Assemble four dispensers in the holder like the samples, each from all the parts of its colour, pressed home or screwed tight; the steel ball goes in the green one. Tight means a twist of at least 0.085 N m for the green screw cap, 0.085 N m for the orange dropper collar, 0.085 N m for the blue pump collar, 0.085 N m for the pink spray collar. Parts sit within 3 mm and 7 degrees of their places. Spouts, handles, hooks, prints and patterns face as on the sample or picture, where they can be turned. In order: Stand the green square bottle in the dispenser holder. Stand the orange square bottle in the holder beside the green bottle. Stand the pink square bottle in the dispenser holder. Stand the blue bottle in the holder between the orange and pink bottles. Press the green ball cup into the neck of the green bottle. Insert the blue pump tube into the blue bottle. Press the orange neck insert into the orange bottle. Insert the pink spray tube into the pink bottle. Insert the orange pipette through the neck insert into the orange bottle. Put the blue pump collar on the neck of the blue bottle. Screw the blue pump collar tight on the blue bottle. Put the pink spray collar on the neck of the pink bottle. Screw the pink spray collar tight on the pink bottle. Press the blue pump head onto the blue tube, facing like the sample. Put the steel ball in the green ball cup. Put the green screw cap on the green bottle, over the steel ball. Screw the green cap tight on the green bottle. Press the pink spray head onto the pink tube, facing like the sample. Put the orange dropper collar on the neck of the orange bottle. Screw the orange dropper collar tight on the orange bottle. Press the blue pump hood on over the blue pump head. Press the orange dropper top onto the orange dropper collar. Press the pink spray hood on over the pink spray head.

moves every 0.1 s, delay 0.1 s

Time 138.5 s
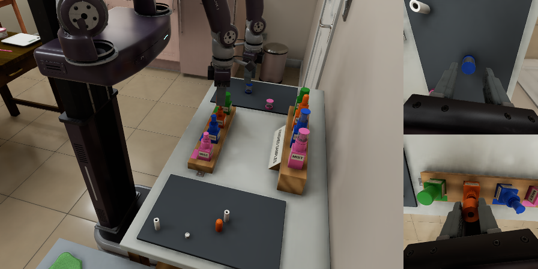C539 R520633463500600500495500400029e489514450 L554648528500600500547500588047e533524525

R499499499
L499499500
hold
R499503500
R500509500
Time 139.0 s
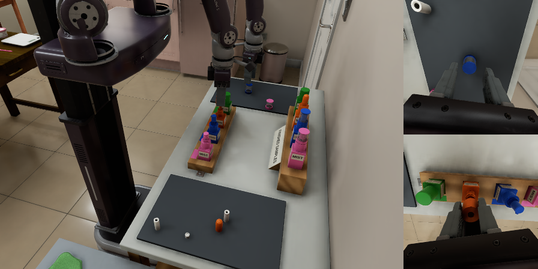C539 R520633463500600500495500400029e489514449 L554648527500600500547500588047e533524525

R500514499
R500517499
R499517499
R499515500
